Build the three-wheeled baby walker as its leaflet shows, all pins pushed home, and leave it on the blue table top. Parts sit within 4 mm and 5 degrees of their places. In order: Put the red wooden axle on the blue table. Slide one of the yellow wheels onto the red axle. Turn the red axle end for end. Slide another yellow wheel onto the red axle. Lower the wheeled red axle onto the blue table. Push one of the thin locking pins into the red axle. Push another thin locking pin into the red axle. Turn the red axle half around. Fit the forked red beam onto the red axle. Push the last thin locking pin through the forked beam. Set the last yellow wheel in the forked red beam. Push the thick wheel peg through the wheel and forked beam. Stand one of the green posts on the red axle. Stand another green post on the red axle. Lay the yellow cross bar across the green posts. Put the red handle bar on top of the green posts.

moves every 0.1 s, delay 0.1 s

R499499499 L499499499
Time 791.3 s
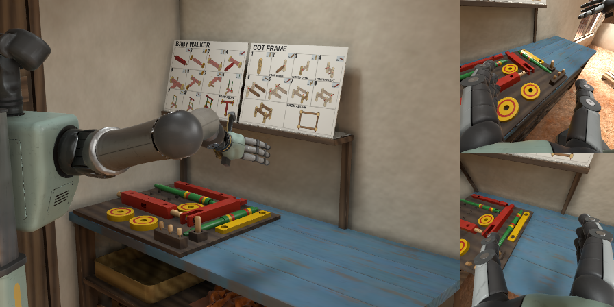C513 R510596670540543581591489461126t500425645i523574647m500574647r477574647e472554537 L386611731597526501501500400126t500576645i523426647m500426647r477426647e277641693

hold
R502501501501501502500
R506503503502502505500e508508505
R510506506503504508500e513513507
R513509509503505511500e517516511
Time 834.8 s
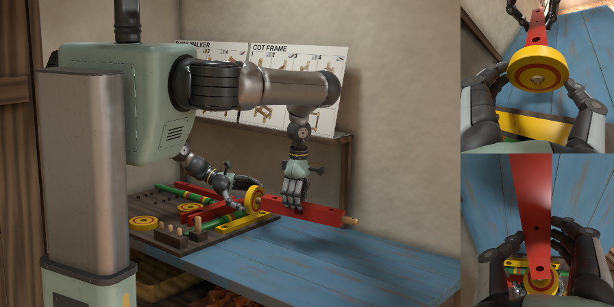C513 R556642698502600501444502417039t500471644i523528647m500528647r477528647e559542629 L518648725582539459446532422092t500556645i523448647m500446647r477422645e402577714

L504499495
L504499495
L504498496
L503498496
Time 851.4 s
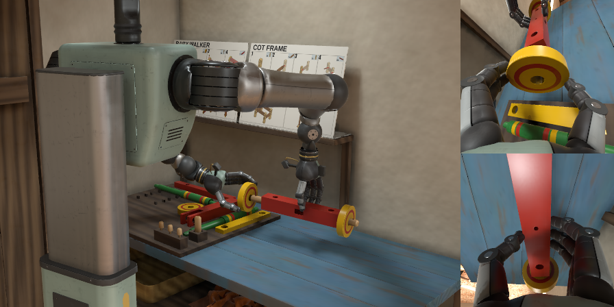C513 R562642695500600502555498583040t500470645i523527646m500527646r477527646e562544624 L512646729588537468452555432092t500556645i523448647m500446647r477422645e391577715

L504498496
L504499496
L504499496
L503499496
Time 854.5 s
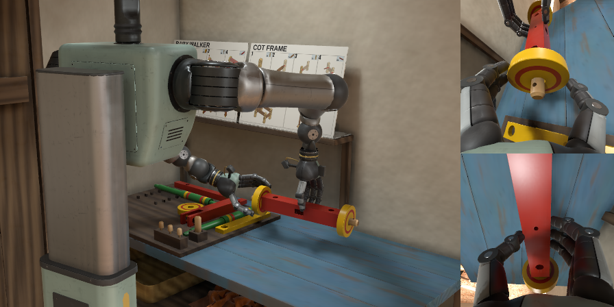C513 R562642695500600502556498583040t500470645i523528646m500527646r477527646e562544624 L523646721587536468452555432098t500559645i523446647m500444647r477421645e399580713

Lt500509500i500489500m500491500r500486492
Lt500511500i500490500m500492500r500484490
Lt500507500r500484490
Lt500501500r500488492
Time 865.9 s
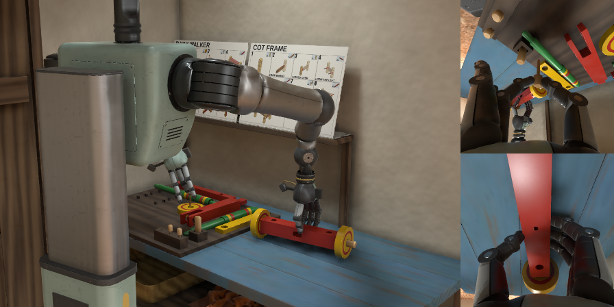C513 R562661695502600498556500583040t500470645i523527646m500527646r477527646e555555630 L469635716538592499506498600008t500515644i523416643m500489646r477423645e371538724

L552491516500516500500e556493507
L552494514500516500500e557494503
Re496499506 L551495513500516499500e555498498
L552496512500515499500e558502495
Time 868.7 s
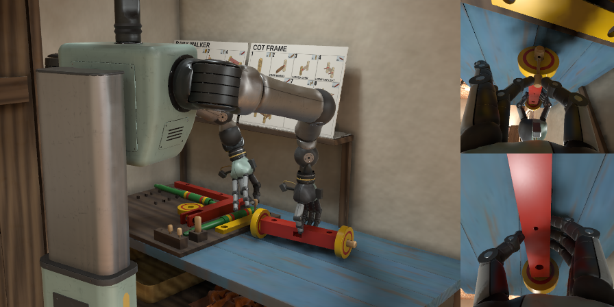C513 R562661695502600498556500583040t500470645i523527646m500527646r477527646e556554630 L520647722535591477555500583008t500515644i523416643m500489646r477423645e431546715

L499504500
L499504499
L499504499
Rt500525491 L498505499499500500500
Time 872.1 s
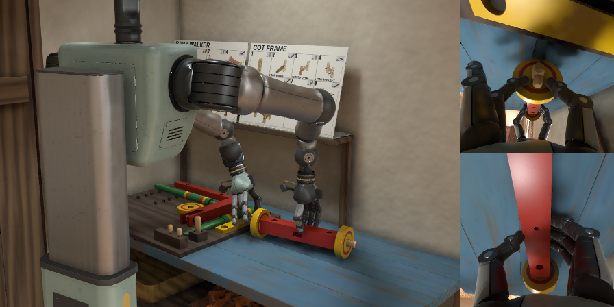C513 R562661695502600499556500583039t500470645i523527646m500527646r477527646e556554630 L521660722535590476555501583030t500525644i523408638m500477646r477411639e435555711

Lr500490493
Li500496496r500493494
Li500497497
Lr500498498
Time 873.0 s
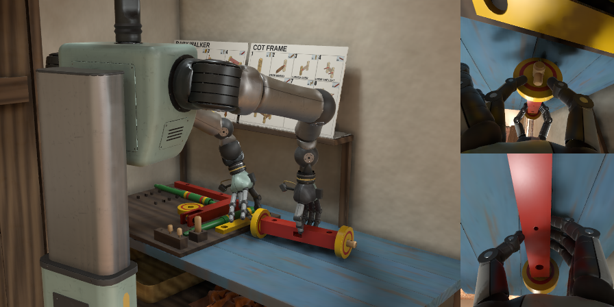C513 R562661695502600499556500583039t500470645i523527646m500527646r477527646e556554630 L520658722535590476555501583032t500526645i523398629m500476647r477401632e433554712

L487471500500499500500
L474479494500496500500
L461489486500494500500e456489518
L452495482500494500500
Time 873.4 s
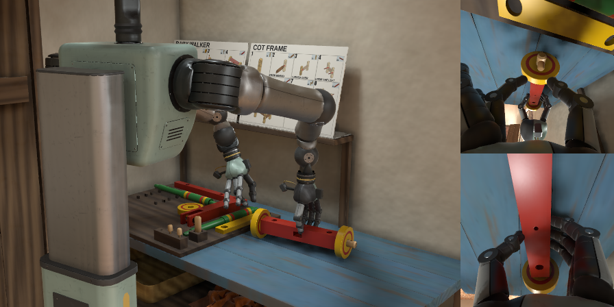C513 R562661695502600499556500583039t500470645i523527646m500527646r477527646e556554630 L514647722536591477553500585032t500526645i523398629m500476647r477401633e423546719

L448497479500493500500
L446499478500493500500
R499495499500499499500 L447499477499494500500
R499490499499497499500 L447500477499494500500
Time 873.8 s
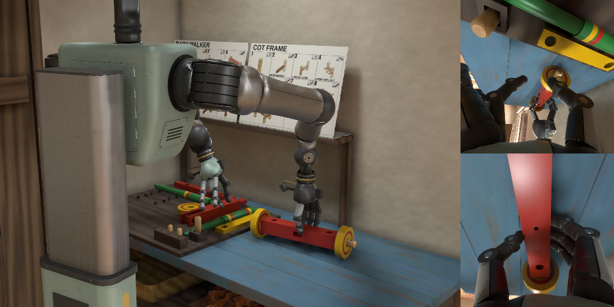C513 R562661695502600498556500583039t500470645i523527646m500527646r477527646e556554630 L492645715538591482544499590032t500526645i523398629m500476647r477401633e399544725

R499487500499495500500 L448499478500494500500e452499497
R499489501500490500500 L448499478500495500500e455498494
R500493501500485500500 L447499478499494500500e452499490
R499496501500483500500 L448499478499493500500e450501486
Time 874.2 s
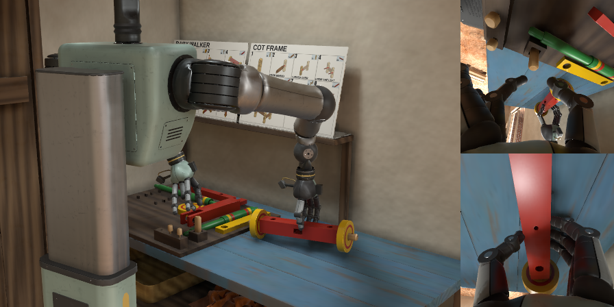C513 R562658695503600498549501587039t500470645i523528646m500527646r477527646e556552631 L469645706540591486535499594032t500526645i523398629m500476647r477401633e376543724

R499496501500482500500 L453502479500493500500e455501485
R499497500500481500500 L466509483500494500500
R500497502500481501500 L481514489500496500500
R500498502500482501500 L494516494
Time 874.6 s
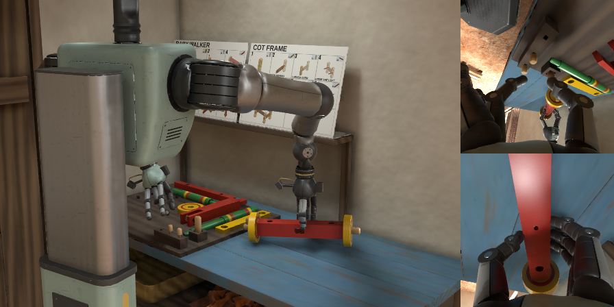C513 R561657696503600498523501597039t500470645i523528646m500527646r477527646e555550632 L450647698541590490525499597032t500526645i523398629m500476647r477401633e356544718

R500498501501482500500 L501513498
R500498500500482500500 L502506498
R500497500500482500500
R499496501500481500500e495494507
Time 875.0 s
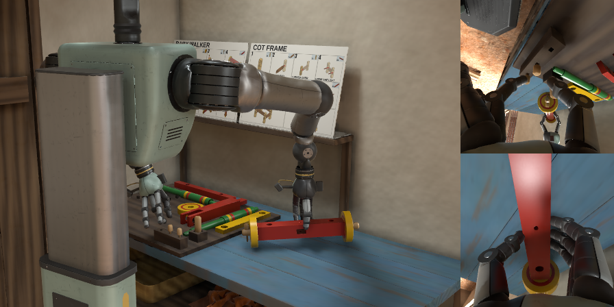C513 R562658697503600498495502600039t500470645i523528646m500527646r477527646e554549633 L449653697541591490524500597032t500526645i523398629m500476647r477401633e356547718

R499496501500481500500e495493508
R499496502500482501500
R499497500500482500500
R499497500500482500500
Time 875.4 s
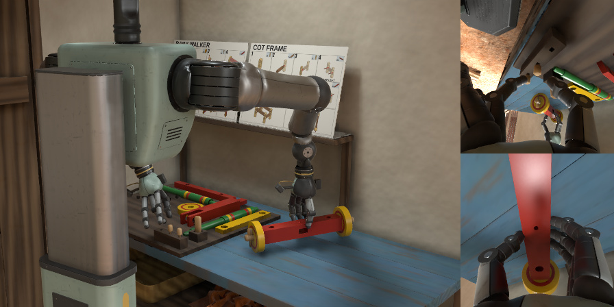C513 R561657698504600499467502594039t500470645i523528646m500527646r477527646e553547635 L448653697541591490524500597032t500526645i523398629m500476647r477401633e356547718

R498498499500481500500
R498497500500481500500
R498497500500482500500
R498497500500482501500
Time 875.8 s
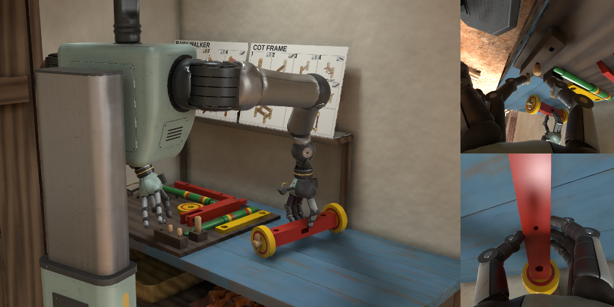C513 R561657699504600500441502581039t500470645i523528646m500527646r477527646e553545636 L449653697541591490524500597032t500526645i523398629m500476647r477401633e356547718

R497497499500482501500 L500500499
R497497500500482500500
R498497499500482500500
R497497500500481500500
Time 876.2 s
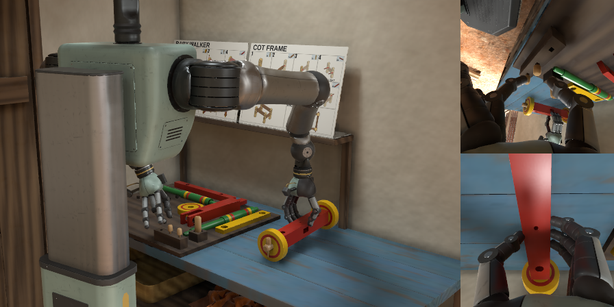C513 R560657699504600501421502562039t500470645i523528646m500527646r477527646e553543636 L449653697541591490524500597032t500526645i523398629m500476647r477401633e356547718

R498497500500481500500e498504503
R497497500500481500500
R498497499500482500500
R498497499500482500500
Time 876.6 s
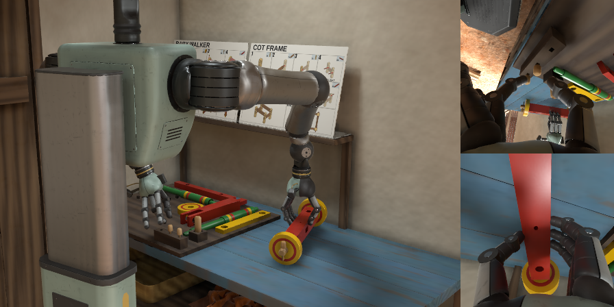C513 R559657700503600502407502536039t500470645i523528647m500527646r477527646e553543636 L449653697541591490524500597032t500526645i523398629m500476647r477401633e356547718

R498497499499482500500e497506502
R497497499499481500500
R498497498500482500500
R498497498500482500500
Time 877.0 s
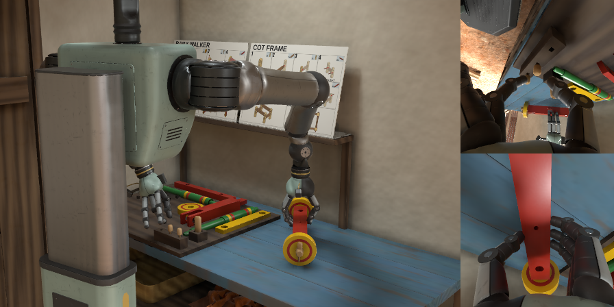C513 R558657700503600502400503509039t500470645i523528646m500527646r477527646e553544636 L449653697541591490524500597032t500526645i523398629m500476647r477401633e356547718

R498497497500482500500e500503501
R497497497500481500500
R498497497500481500500
R498497498500482500500
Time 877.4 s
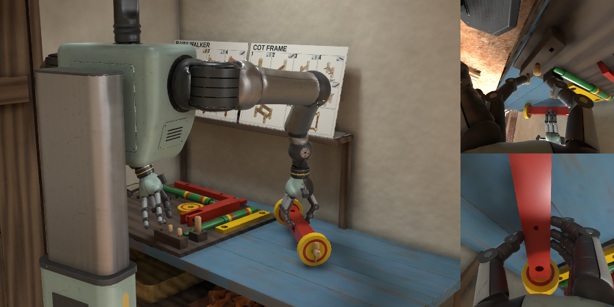C513 R557657700502600502402503481039t500470645i523528647m500527646r477527646e553543635 L449653697541591490524500597032t500526645i523398629m500476647r477401633e356547718

R498497498500482500500e499502500
R497497497500481500500
R498497496500482499500
R498497497500482499500
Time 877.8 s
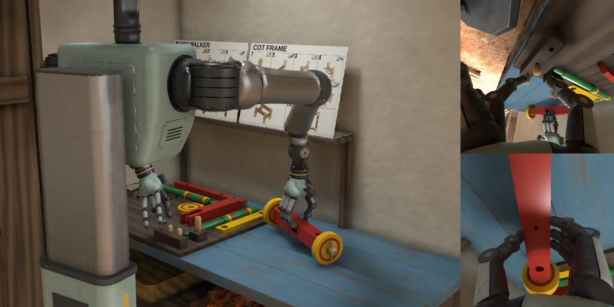C513 R557657699501600503411502454039t500470645i523528646m500527646r477527646e554543635 L449653697541591490524500597032t500526645i523398629m500476647r477401633e356547718

R498497498500482500500e499503502
R497497497499481500500
R498498497499482500500
R498498499500483500500
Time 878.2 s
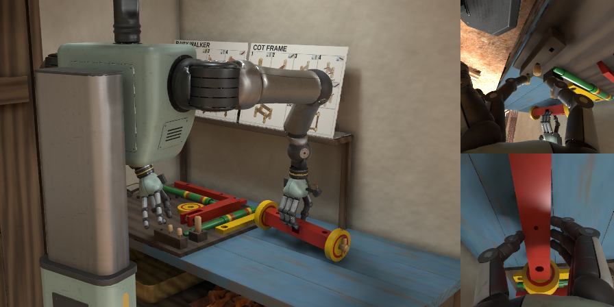C513 R556657699501600502428502431039t500470645i523528647m500527646r477527646e554542635 L449653697541591490524500597032t500526645i523398629m500476647r477401633e356547718

R498500497500486500500e499505500
R498503498500491500500
R500507497500496499500
R500505499
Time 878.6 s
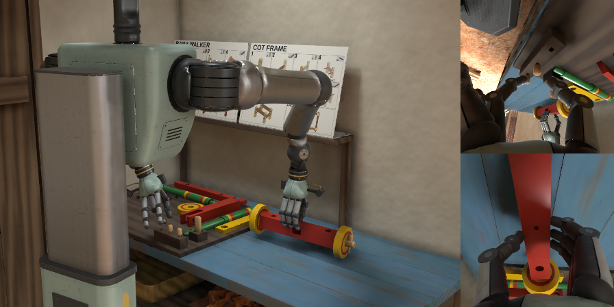C513 R555659698500600502444502417039t500470645i523528646m500527646r477527646e554543635 L449653697541591490524500597032t500526645i523398629m500476647r477401633e356547718

R500503498
hold
R499499498
L500499499
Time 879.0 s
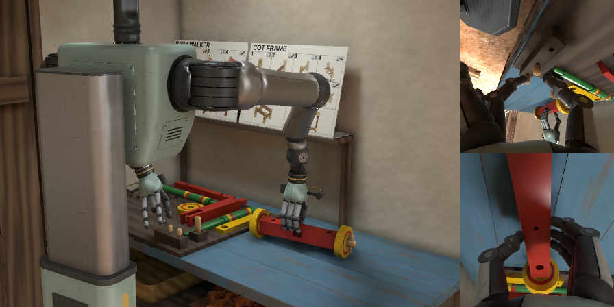C513 R555661699501600502445502417039t500470645i523527646m500527646r477527646e553545635 L448653697541591490524500597032t500526645i523398629m500476647r477401633e356547718

hold
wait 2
L501499499
hold
hold
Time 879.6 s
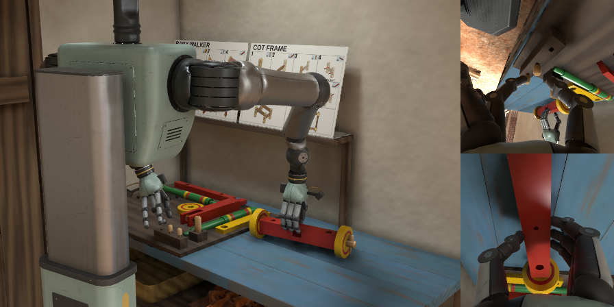C513 R555661698501600502445502417039t500470645i523527646m500527646r477527646e553545636 L449653697541591490524500597032t500526645i523398629m500476647r477401633e357547718

L502506498
L504512497501499500500
L504514497
L504513498501500500500
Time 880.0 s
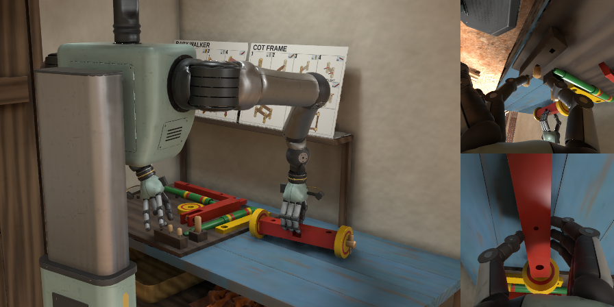C513 R555661698501600502445502417039t500470645i523527646m500527646r477527646e553545636 L450656696541591491524499597032t500526645i523398629m500476647r477401633e358549719

L502510499
L502505498
L500502498
hold
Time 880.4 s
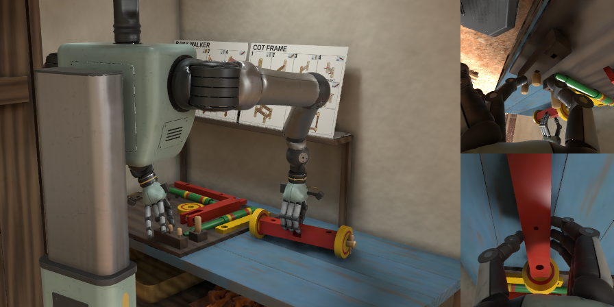C513 R555661698501600502445502417039t500470645i523527646m500527646r477527646e553545636 L451660696541591491524499597032t500526645i523398629m500476647r477401633e361552719

hold
L500499499
Lt500498500m500503500
Lt500494500m500506500
hold
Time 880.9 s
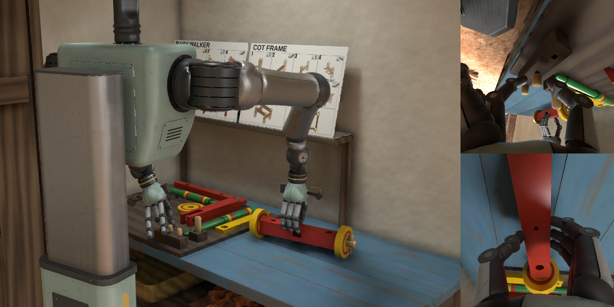C513 R555661698501600502445502417039t500470645i523527646m500527646r477527646e553545636 L451660696541591491523499597030t500525645i523398629m500477647r477401633e361552719

Lt500494500m500506500
Lt500494500m500506500
Lt500494500m500506500
Lt500494500m500506500
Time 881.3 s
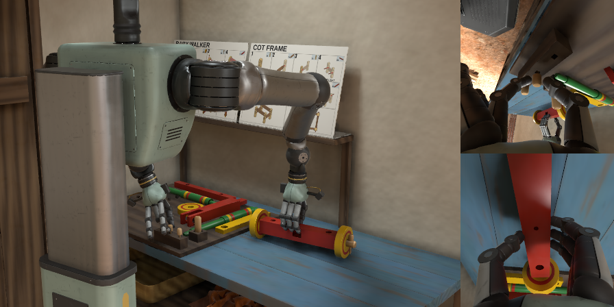C513 R555661698501600502445502417039t500470645i523527646m500527646r477527646e553545636 L451660696541591491524499597016t500518645i523398629m500484647r477401633e361552719

Lt500497500m500503500
Lt500492496i500502502m500514493r500498498
Lt500483492i500504504m500527485r500501500
Lt500477487i500506505m500536478r500503503
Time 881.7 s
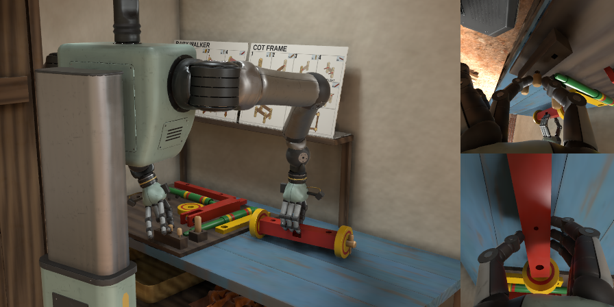C513 R555661698501600502445502417039t500470645i523527646m500527646r477527646e553545636 L451660696541591491524499597011t500515645i523398630m500487647r477402633e361552719

Lt500477488i500506505m500534480r500505503
Li500506505r500504503
Li500506505r500505503
Li500507505r500507504
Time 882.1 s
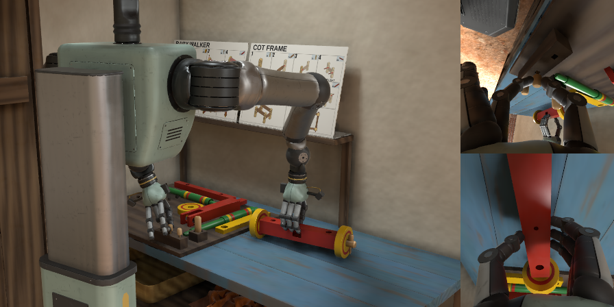C513 R555661698501600502445502417039t500470645i523527646m500527646r477527646e553545636 L451660696541591491524499597009t500514644i523405635m500487646r477408638e361552719

L500498499
L500495499r500506503
L500490499i500504502r500506503
L500482499i500505503r500506503
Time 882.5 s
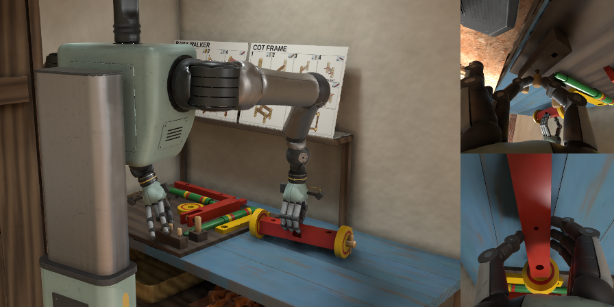C513 R555661698501600502445502417039t500470645i523527646m500527646r477527646e553545636 L451659696541591491524499597009t500514644i523411640m500487646r477416642e361552719

L500474499i500505503r500506503e497486501
L501469500t500480491i500505503m500531483e498481502
L504468501500501500500t500481491i500503501m500530484
L513467504500503500500t500483492m500528485
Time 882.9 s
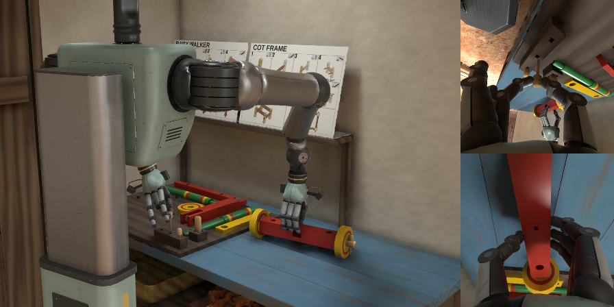C513 R555661698501600502445502417039t500470645i523527646m500527646r477527646e553545635 L451648696541591491524498597009t500514644i523417643m500487646r477422645e358546719

L523468508500505501500t500487495i500502501m500522490r500501500
L534471512500506501500t500486494i500504501m500524489
L540477515500506501500
L544483517500506500500i500503501
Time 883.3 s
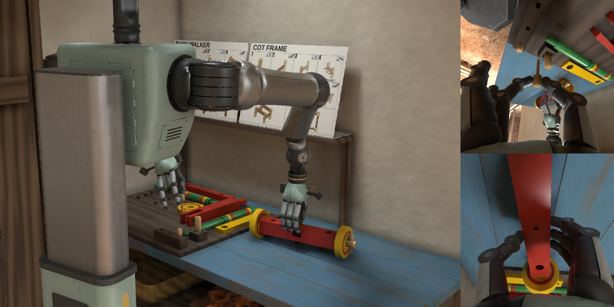C513 R555661698501600502445502417039t500470645i523528646m500527646r477527646e553545636 L463635701540591488531499595010t500515644i523421645m500487646r477423645e366539722

L547487518501506500500m500524488e548490510
L546491517501506500500
L547493517501506500500
L548496518500506500500
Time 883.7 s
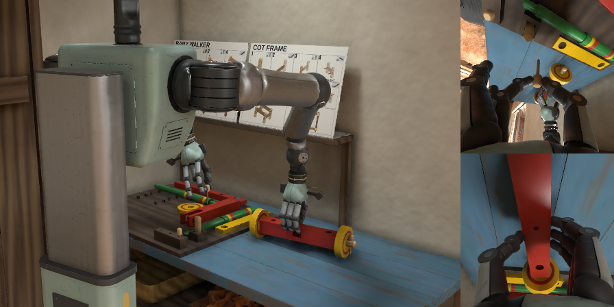C513 R555661699501600502445502417039t500470645i523527646m500527646r477527646e553545635 L483630708538591485540498592010t500515644i523423645m500487646r477423645e385535726

L548498518500506500500
L546501518501505499500t500484493m500525487
L545505517501505499500t500483492m500527486e551502492
Re498506500 L543513516501506500500t500482492m500529485e553507488
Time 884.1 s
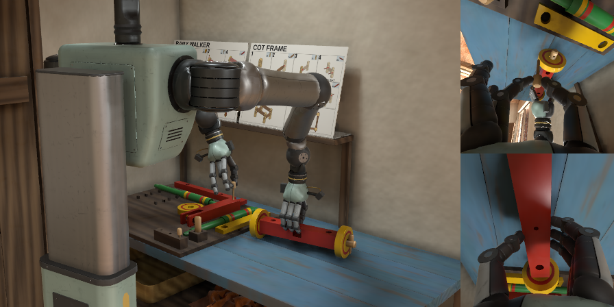C513 R555661699501600502445502417039t500470645i523527646m500527646r477527646e553545635 L505630716537591481547499588009t500515644i523423645m500487646r477423645e406535725

L539519515501507499500t500481491m500530483
L528526511501505499500t500479489m500533480r500499500
L516526506501503499500t500478488m500534479
L506522503
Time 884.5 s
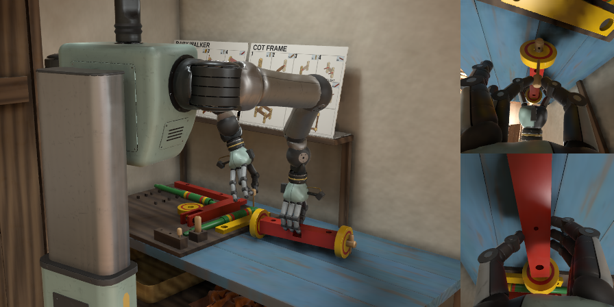C513 R555661698501600502445502417039t500471645i523528646m500527646r477527646e554545635 L520640722535591478555499583009t500514644i523423645m500488646r477422645e426540718

L500514501t500480490m500531482r500501500
L498507500t500483492m500528485
Lt500489496i500502501m500520491r500502501
Lt500491497i500501501m500517493
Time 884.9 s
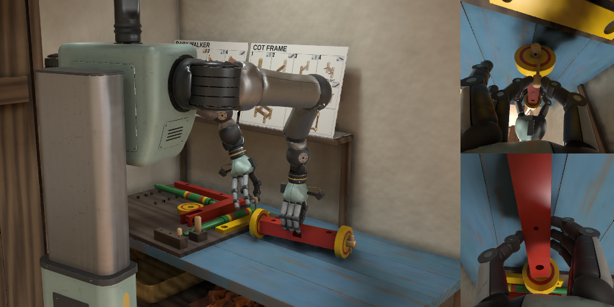C513 R555661698501600502445502417039t500471645i523527646m500527646r477527646e554545635 L521646722536591478556498583009t500514644i523423645m500487646r477423645e430545716

Lr500500501
Lt500490496i500499500r500499500
hold
L498499499
hold
